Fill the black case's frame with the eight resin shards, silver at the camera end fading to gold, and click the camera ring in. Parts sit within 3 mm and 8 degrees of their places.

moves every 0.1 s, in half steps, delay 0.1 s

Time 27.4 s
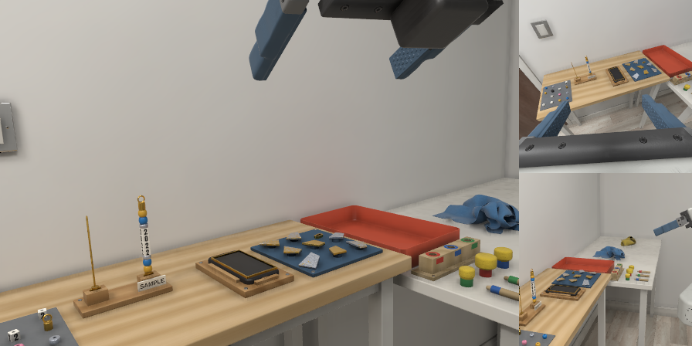C509 R516491337466547582593503537110e605411324

hold
R500504510500504498500
R499510529501512494500
R497520553500518490500
R498530576498522485500
R505538590494520484500
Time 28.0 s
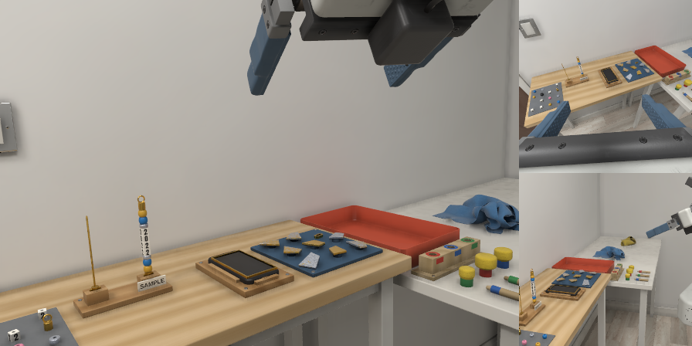C509 R516493342474547584595499530110e601411321

R508540595490516483500
R512540592485508486500
R513540590482504487500
R517542589480498489500
R517542589480494489500
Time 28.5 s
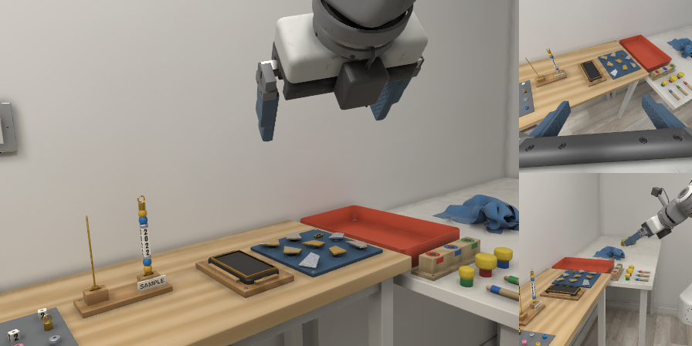C509 R518504367491559580597488520110e596410316

R521542590480490491500
R524540588479488493500
R524540586481484495500
R527540585482482498500
R528540585484482500500
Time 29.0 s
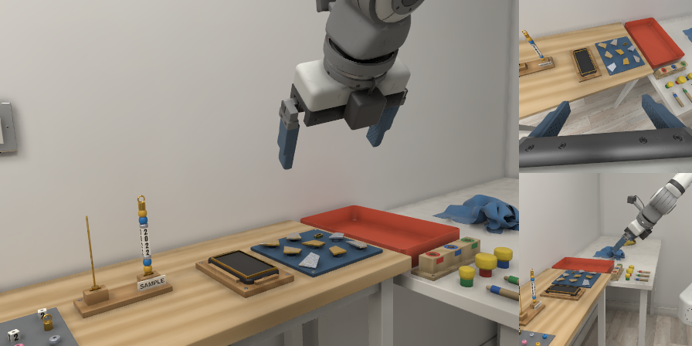C509 R523514389488573568594486532110e592410315

R528538585485480501500
R528536585487480503500
R530536586491478504500
R532534586492480506500
R533534584494480509500
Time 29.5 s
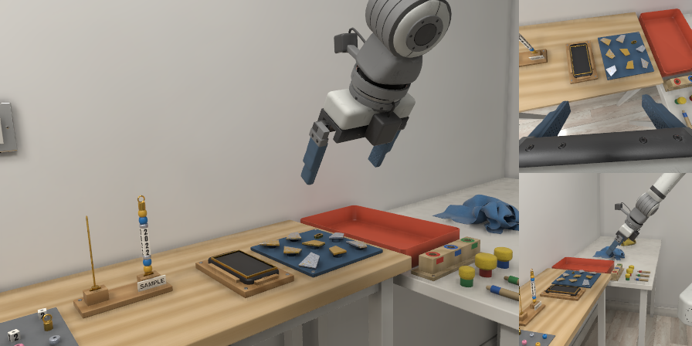C509 R531524411477580556587491549110e584410324

R535532585496482509500
R537530585500484510500
R536528587502488509500
R536526589504492507500
R532524580505496505500
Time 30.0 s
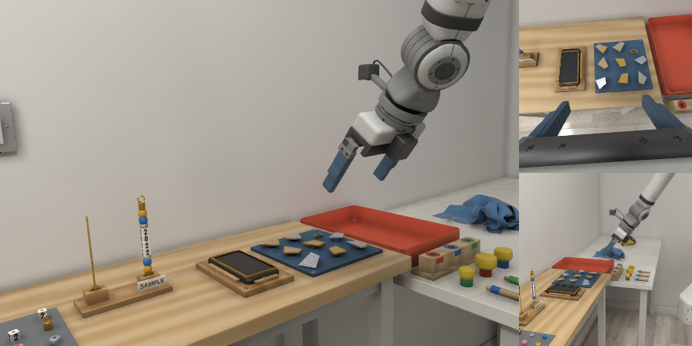C509 R540532432463579550580499560110e580414344

R526518562503500505500
R519510542501502502500
R511504523
R505500512502502500500
R501500504
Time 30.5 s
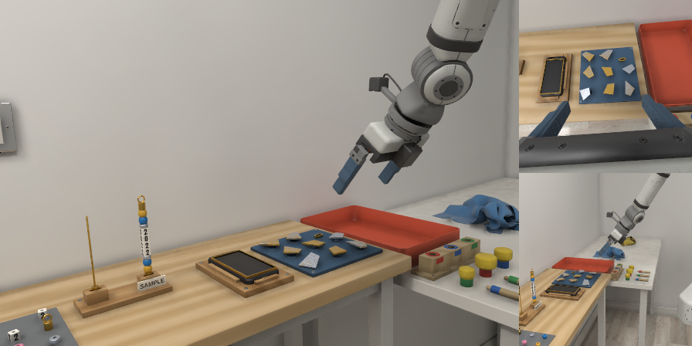C509 R545536444461577551579500561110e581419357

hold
hold
hold
R497504503495502497460
R494510509489508495460
R488522516488516491460
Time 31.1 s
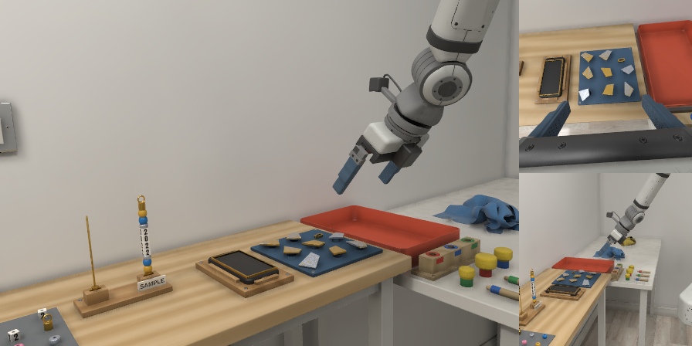C509 R545536445462577551580500560110e581419357

R487534521489524487460
R481552528494534484460
R480568532499544485460
R481570526505542489460
R484558523510534494466
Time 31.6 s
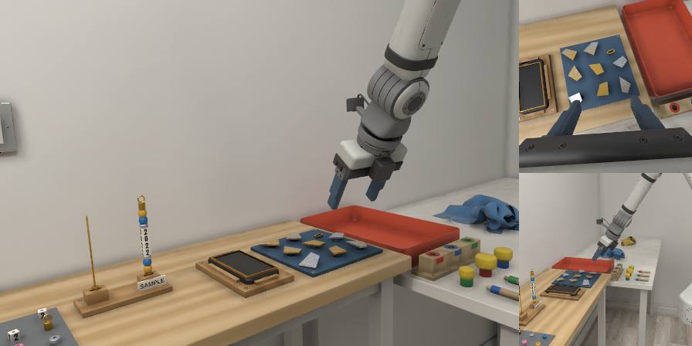C509 R541547451482584551592495540071e572425366

R487546519513526499500
R490544516513520507500
R493542513512514511500
R494536509509508515500
R494528507505506512500
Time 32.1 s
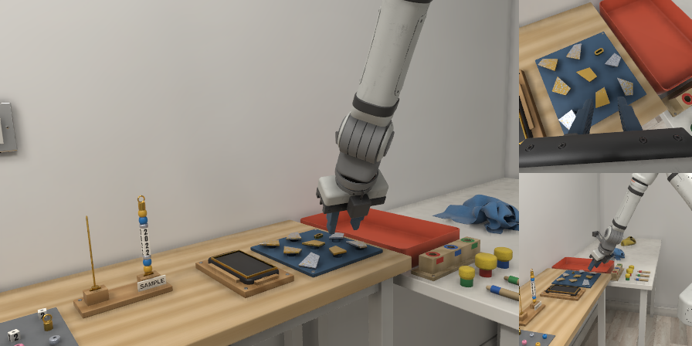C509 R538560456493579561598494519037e562434376

R495522505502504509500
R497516503
hold
hold
hold
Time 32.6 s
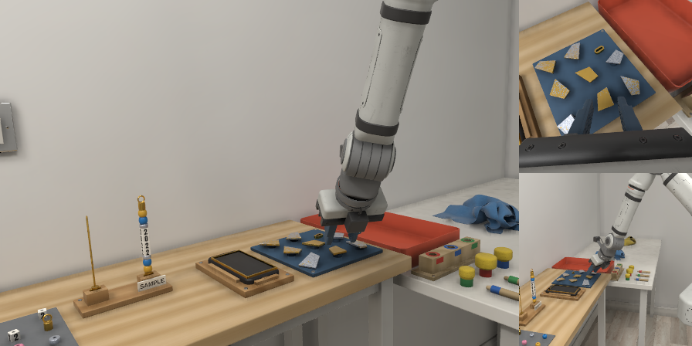C509 R537565457490577563599500516037e561438380

R501512506
R499522512500498500500
R499526512
R498518510
R499512504
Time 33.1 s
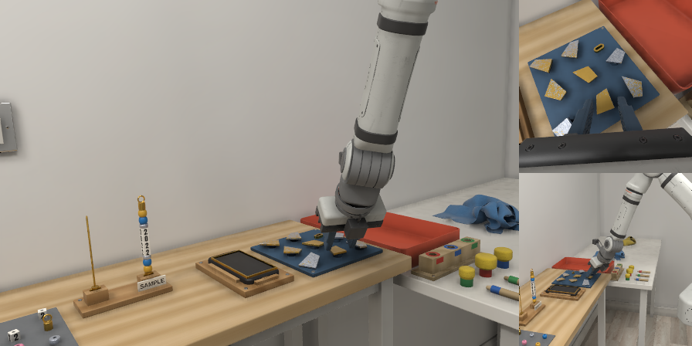C509 R536569459490577563599500517037e560441382

R500506502
hold
hold
R500500500500500500497
R500500500500500500496
hold
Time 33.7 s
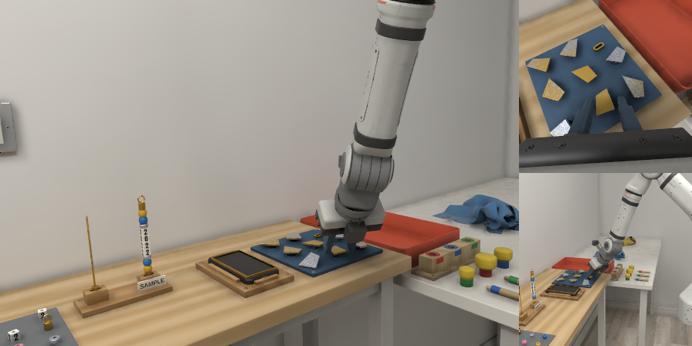C509 R536570459490577563599500516037e560442384

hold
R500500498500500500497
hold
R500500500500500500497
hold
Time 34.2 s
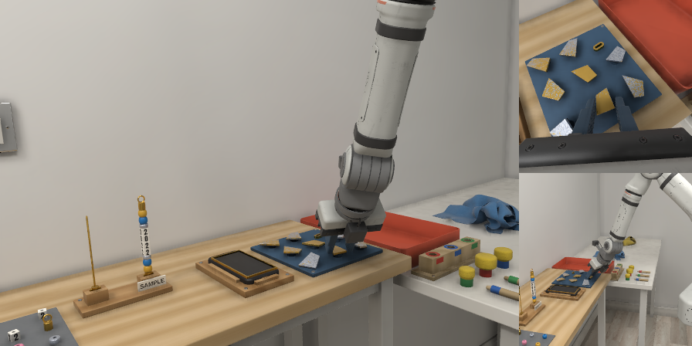C509 R536570459490577563599500516029e560442384

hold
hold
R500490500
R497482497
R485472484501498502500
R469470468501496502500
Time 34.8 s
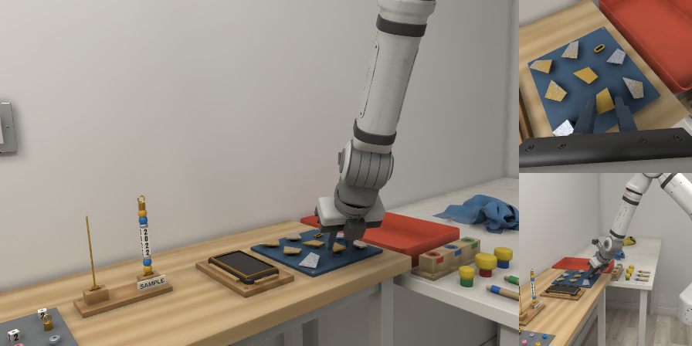C509 R536568459490577563599500516029e560441383

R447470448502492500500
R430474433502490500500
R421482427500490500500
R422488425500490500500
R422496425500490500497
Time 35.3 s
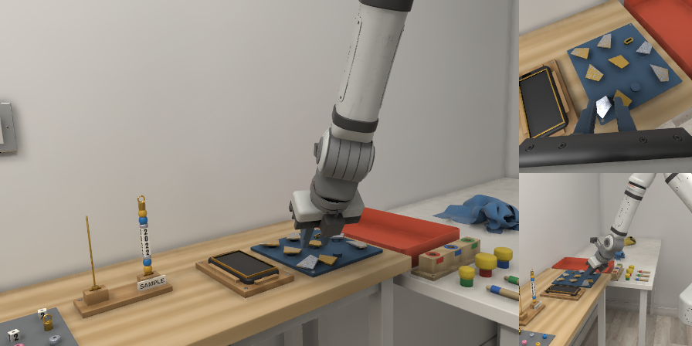C509 R521562444485576563597500523027e555435373

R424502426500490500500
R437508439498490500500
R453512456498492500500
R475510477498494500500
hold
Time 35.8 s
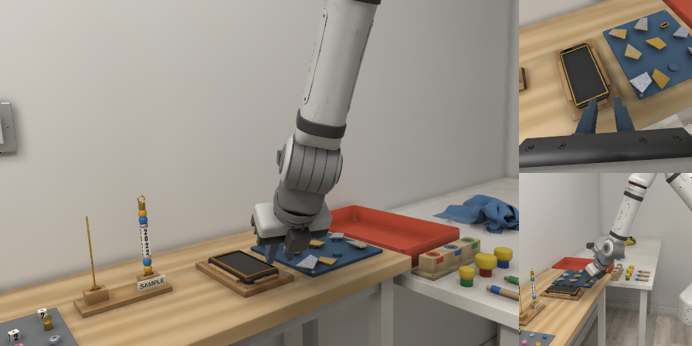C509 R505563429480576562595500530024e545434364

hold
hold
R511494507495500495513
R521488513490498489500
R534488523482492487500
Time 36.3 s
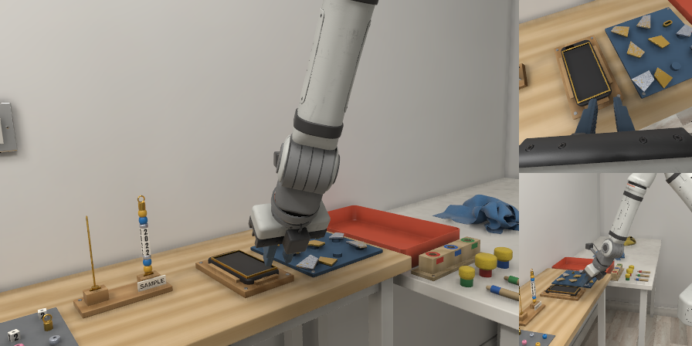C509 R506563430482578560595498531024e545434364

R537492526475486492500
R533494527475482500500
R530498520478482505500
R527502517482482508500
R524500518483482510500
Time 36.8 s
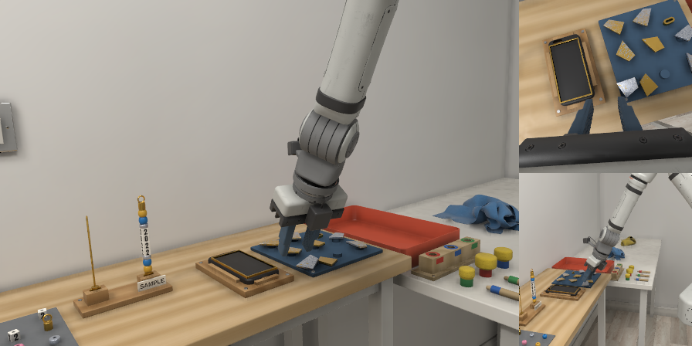C509 R514561435477588542590503543037e555432368

R528502519486482515500
R532504520488480522500
R532504520492478525500
R532502520501480529500
R531502518511484530500
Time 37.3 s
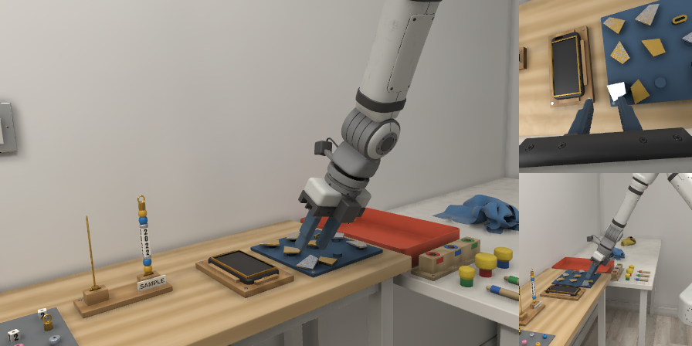C509 R521562440457586527579521557037e565434376

R531504518524490529500
R530504520531494524500
R530508520539498516500
R531508518544500507500
R527512515539502499500
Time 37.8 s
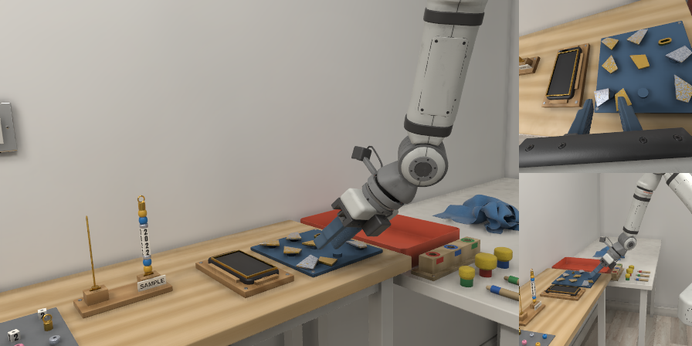C509 R529563445439568542571522567037e573438384

R524512512530504495500
R516512510518504494500
R509508504509502496500
R503504503
hold
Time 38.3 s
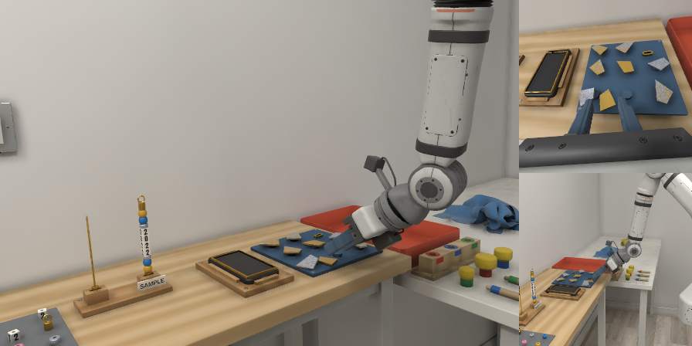C509 R533566447442560555572507569037e574442388

hold
hold
R500490500
R500482500498500500506
R498480501487504501500
R495486505474510504500
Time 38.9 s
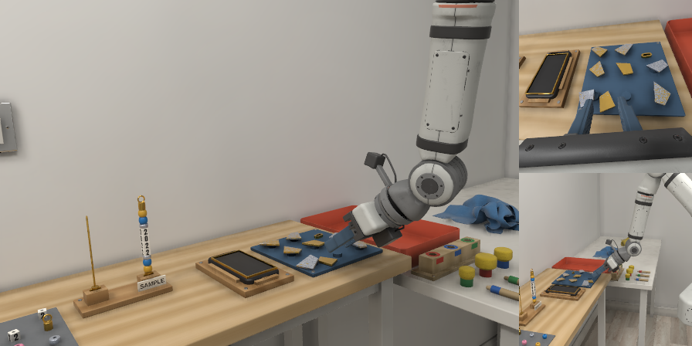C509 R533564448442561555573507568037e574441387

R494494509463518501500
R494498509456526495500
R494500507455534489500
R496500507461540482500
R498500510472544479500
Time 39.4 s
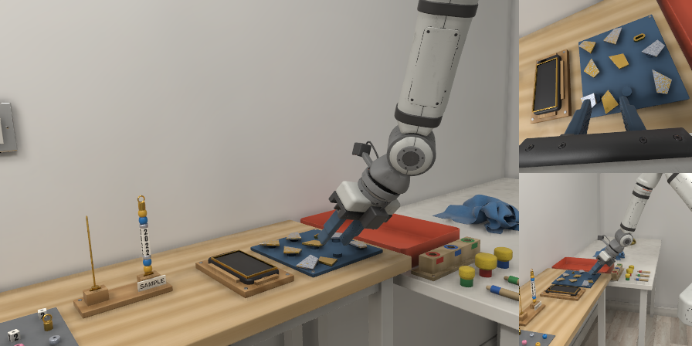C509 R532563449455578542585524546043e572436382

R496500507483548477500
R497502505491550477500
R497504505497552477500
R497506505506554477500
R497504505514554479500
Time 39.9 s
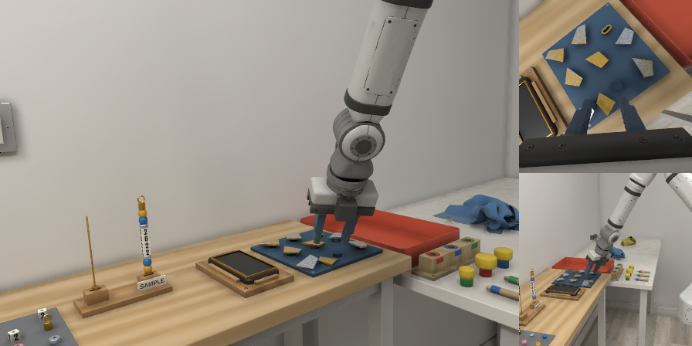C509 R531563451485588545599512509043e562435377

R497504503518544484500
R497504503517532490500
R500506502514520493500
R498506501509512496500
hold
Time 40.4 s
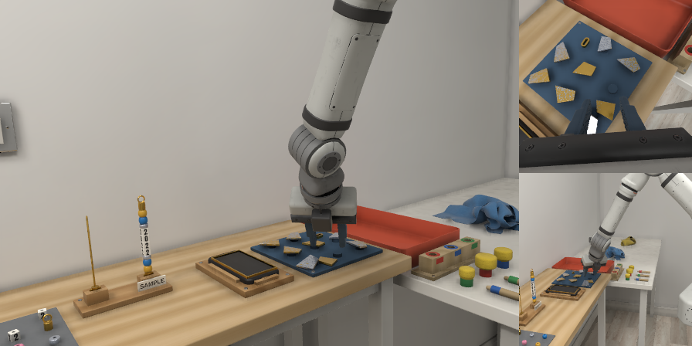C509 R530565452514582556597500476043e551439376

hold
R502500500500500500500
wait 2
R503516505
R503530511
R505534512
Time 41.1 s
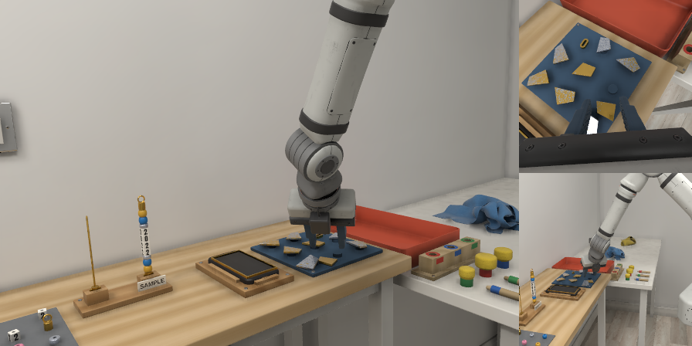C509 R530566453515581557597501475043e550441377

R502524509
R501516502
R500508502
hold
R500500500
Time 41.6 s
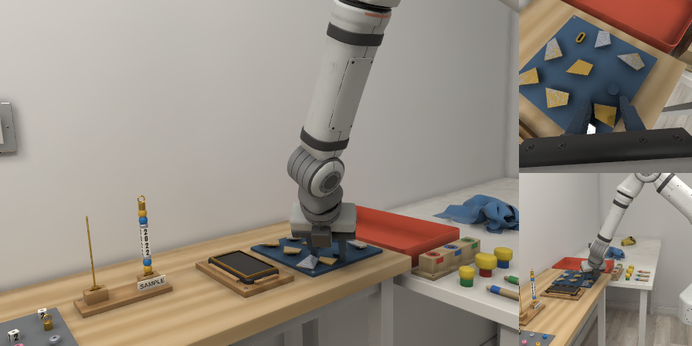C509 R531572454515581557597500474043e549445381

R500500500500500500497
hold
R500500500
R500500498500500500497
hold
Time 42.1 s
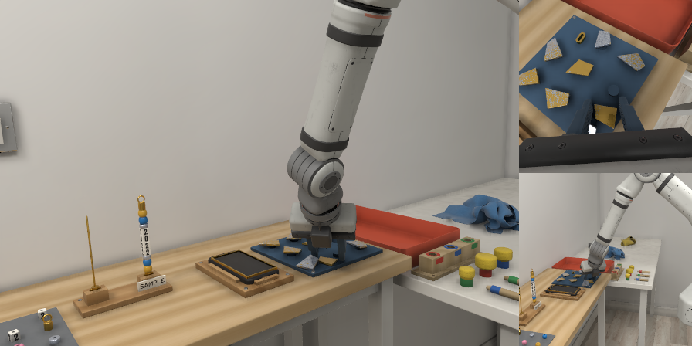C509 R531572455515581557597500474037e549445381

R500500500500500500497
hold
R500498500500500500497
hold
hold
R500500500500500500496
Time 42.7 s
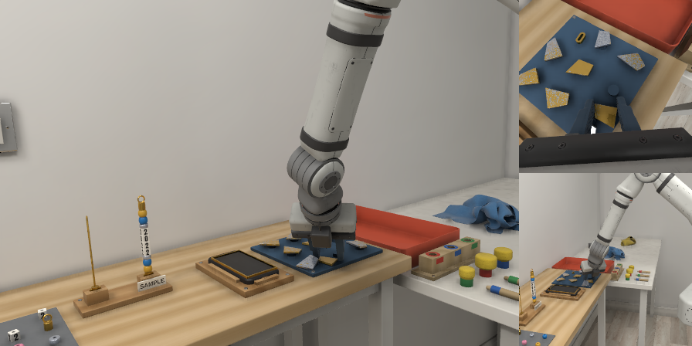C509 R531572455515581557597500474034e549445381

R500500500500500500508
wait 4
R500480500
R499462498
R484454490502502500500
R466464479504506501500
R442472467504516499500
R426478457504524499500
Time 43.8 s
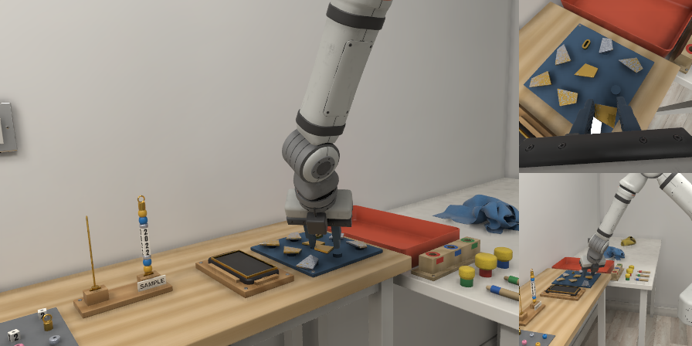C509 R528565453515580557596501473034e549441376

R417484451502530499500
R417492451502534500500
R419498453500536502500
R423506454496534501500
R435510461494526501500
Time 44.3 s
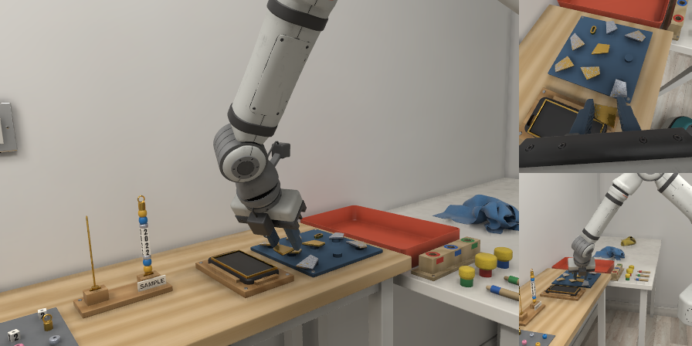C509 R508561441530579553586502449034e535444368

R451514472496518501500
R471512483498508501500
R484508490
R495504497
hold
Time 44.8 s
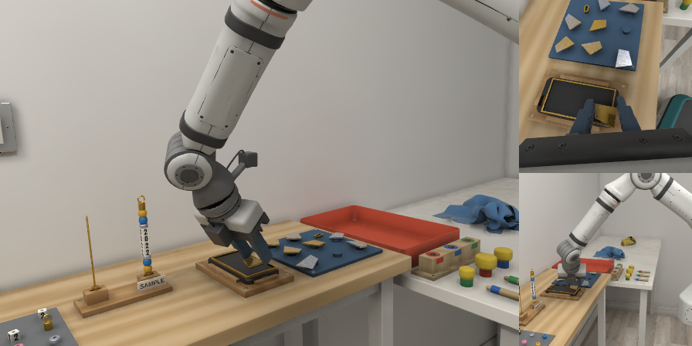C509 R497564435536581546578501438034e527450367

hold
hold
R511500515
R521502530
R526506535
R520510528
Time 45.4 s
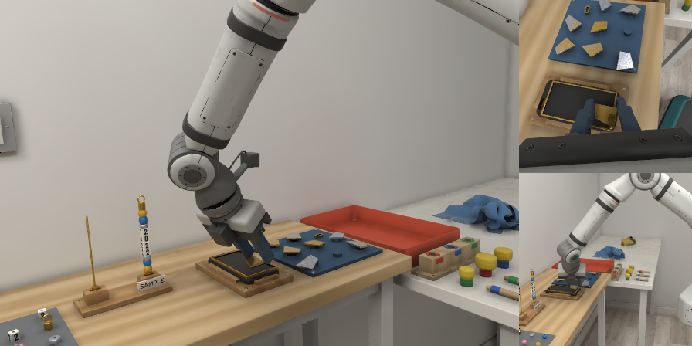C509 R499564437536581546578501438034e528451368

R513510515
R506510508
R503510503
R502512500
hold
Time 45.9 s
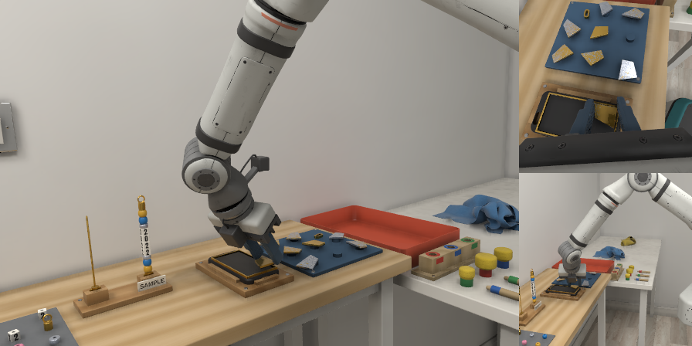C509 R502567441536581546579501438034e529452371

R502504499
hold
hold
hold
R500502500500502500510
R500502500500502500506
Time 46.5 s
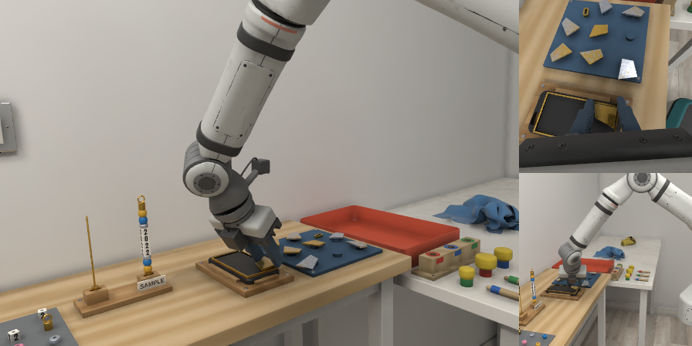C509 R502568441536581546579501438034e529453372

hold
R502502499
hold
hold
hold
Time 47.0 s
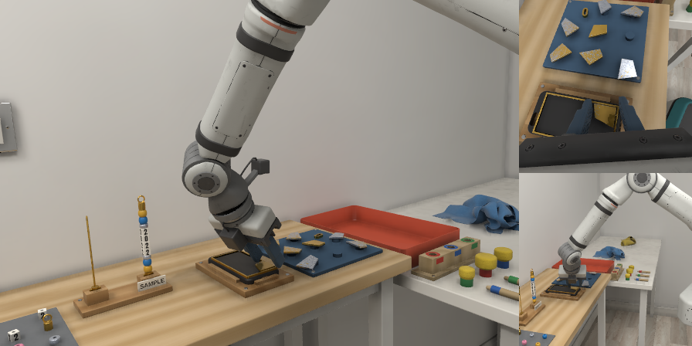C509 R502568441536581546578501437040e529453372

hold
R502492500
R503484503500498500495
R509476513500486502500
R519476525500472502500
R526478535500456502500
R526484537500446502500
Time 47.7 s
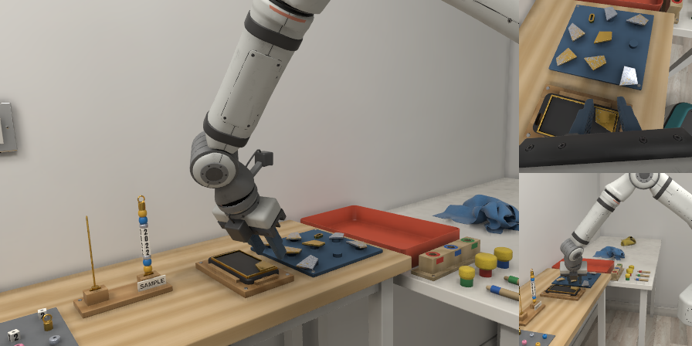C509 R504564444532581549583501445035e532449371

R526488537497440503500
R524490537495438503500
R526494537495438503500
R524496537498438501500
R524498535498438501500
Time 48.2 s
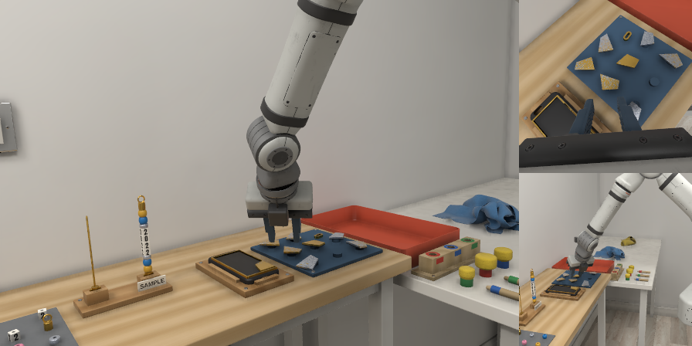C509 R510561453503583556600502492035e545441374

R523498532497440503500
R520498530497450503500
R515498522500462502500
R512500517502468500500
R512500517503466503500
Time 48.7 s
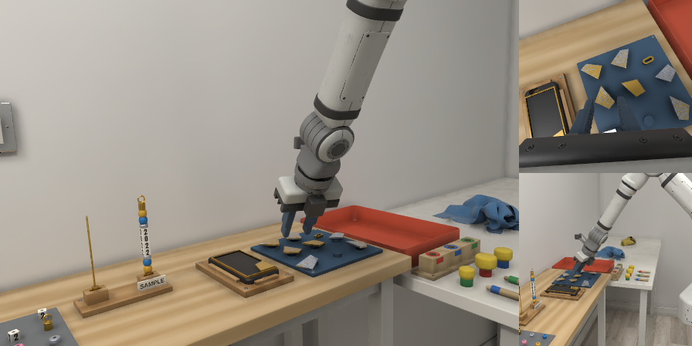C509 R516561461477584550593503537035e557440380

R519502525507456506500
R523504532511446507500
R526506535513440507500
R527508533513442507500
R526510527509452506500
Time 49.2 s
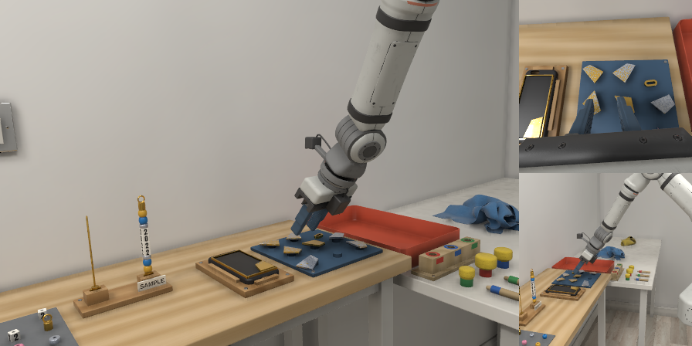C509 R520562466459580543575503567035e566443387

R521510524507466504500
R514510518506480501500
R508510510502490500500
R505506505
hold
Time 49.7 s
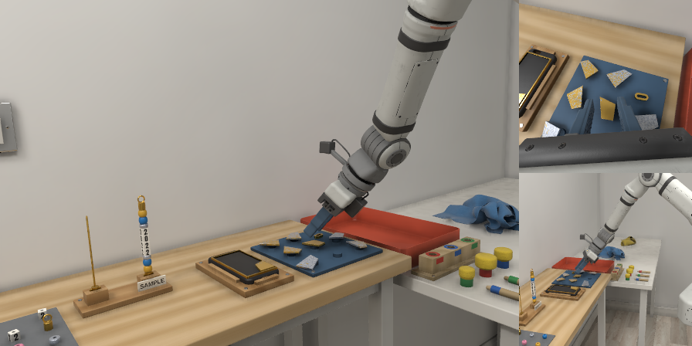C509 R525565472444576532549500587035e572450394

hold
R498500500
R493510502
R488520505
R488524507
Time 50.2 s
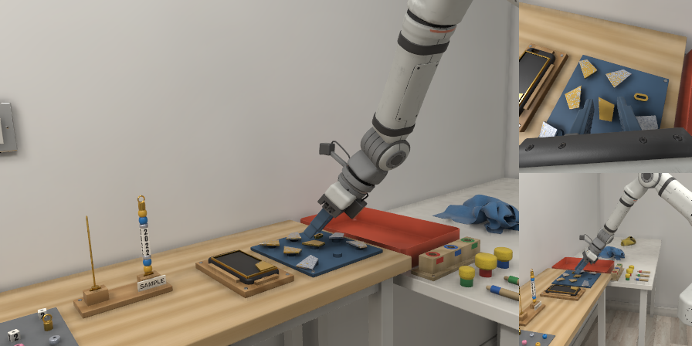C509 R525566473444576532549500587035e572451395

R492516506502500500500
R497510503
R498508500
hold
hold
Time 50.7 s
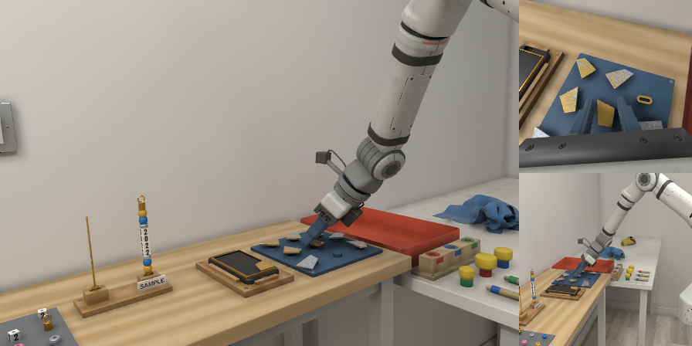C509 R523570474444576532549499587035e571454397

hold
R502498500500500500497
R502498500500500500496
hold
hold
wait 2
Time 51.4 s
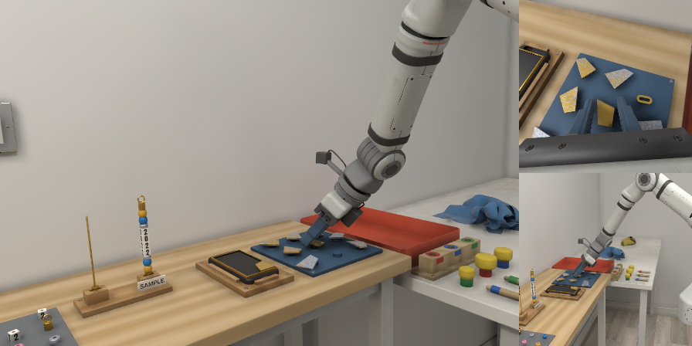C509 R523570474444576532549499587035e571454397

R500500500500500500497
hold
R500500500500500500497
hold
R500500498500500500497
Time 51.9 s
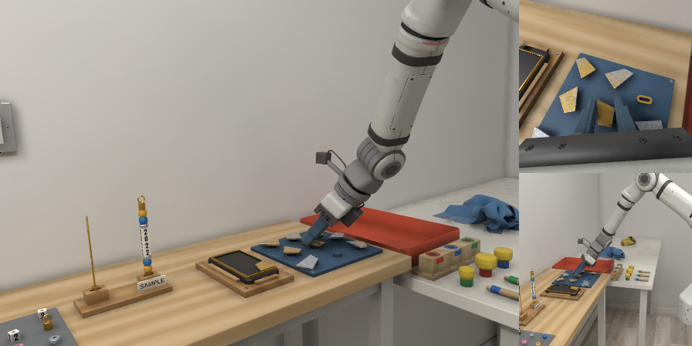C509 R523570474444576532549499587027e571454397

hold
hold
R500500500500500500496
R500500500500500500508
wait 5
R500490500
R497482497500502500500
R485474484496512499500
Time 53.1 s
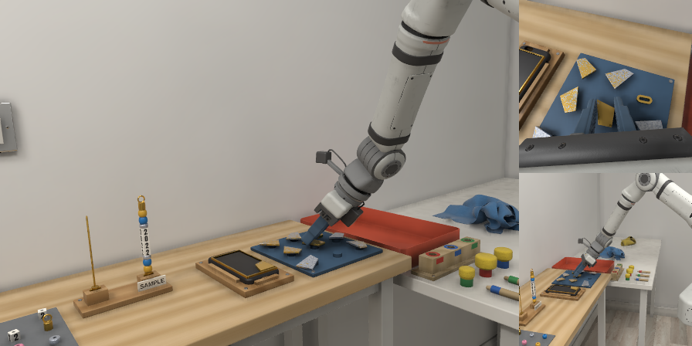C509 R523569474444576532549499587026e571454397

R473474467493524496500
R464476454489542493500
R461480449488554491500
R463486448488560489500
R465490450490560489500
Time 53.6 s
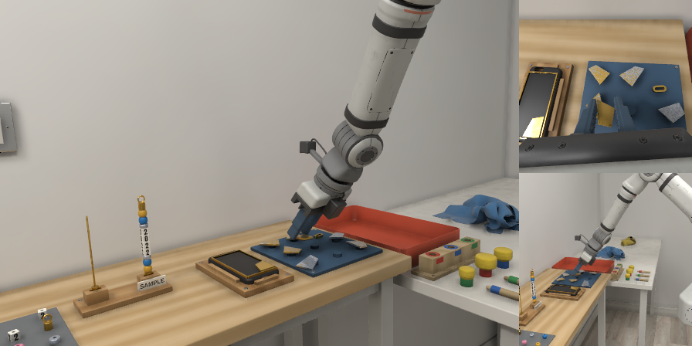C509 R517564466456580540570503572026e564445388

R468494453494558492500
R469494457497554495500
R469496457503554497500
R468496455507558498500
R465496450507562498500
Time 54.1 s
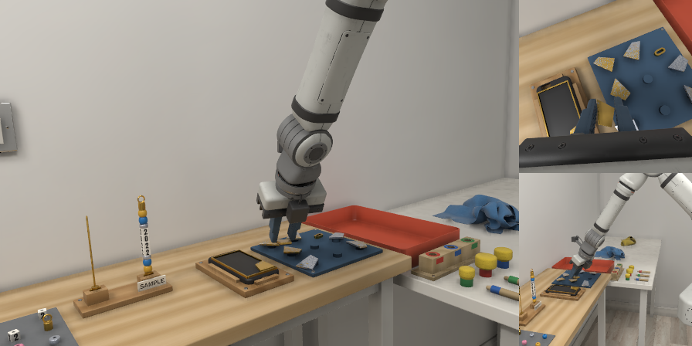C509 R509562455483584552595501530026e551440376

R465498448507564498500
R467500449509564496500
R467500449509562496500
R466500446511562499500
R464504446511562499500
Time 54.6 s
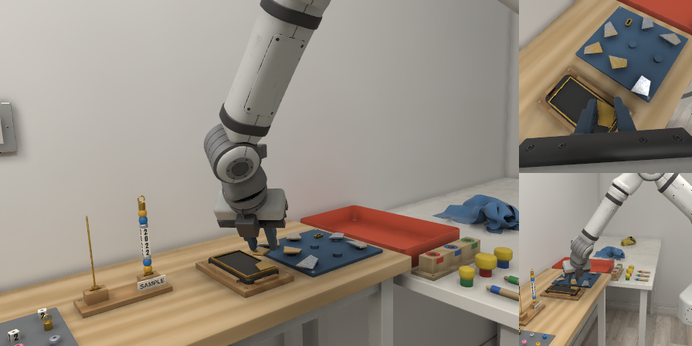C509 R499561441518579558596499472026e535443367

R463508448509556498500
R468510455506544499500
R478510466504530499500
R487508478502516499500
R490506489
